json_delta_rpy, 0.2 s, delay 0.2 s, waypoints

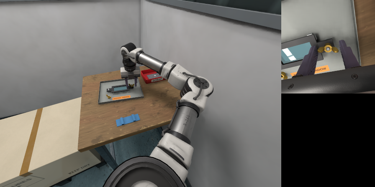R 779 103 35, 1 0 -100, 22 -98 0, 44. Base. Head 4 45. Camera 251 6 488, 70 5 -71, 7 -100 0

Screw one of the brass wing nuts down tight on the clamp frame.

{"arm": {"position": {"x": 0.5, "y": 0.7, "z": -0.5}, "rotation": {"roll": -0.1, "pitch": 0.1, "yaw": 27.2}, "grip": 0.03}, "base": {"forward": -0.3, "left": 0.0, "turn_left": 0.0}}
